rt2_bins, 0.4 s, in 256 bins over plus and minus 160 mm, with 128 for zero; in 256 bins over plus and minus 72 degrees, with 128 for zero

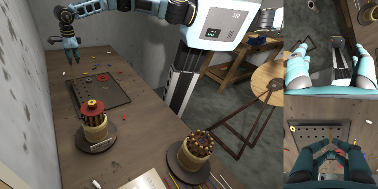R 107 -745 1015, 0 0 -100, -88 -48 0, 4, tips 19 -10 130, 19 11 130, -19 6 130, -19 -4 130. L 421 150 1259, 0 0 -100, 0 -100 0, 112, tips 19 66 131, 19 -66 131, -19 -66 131, -19 66 131. Base. Camera 819 -469 1390, -76 13 -63, 7 99 11

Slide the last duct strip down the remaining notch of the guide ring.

0 159 167 151 128 128 139 255 128 128 128 128 128 128 128 128 128 128 128 128 128 128 128 128 128 128 0 128 128 128 128 128 128 128 128 128 128 128 128 128 128 128
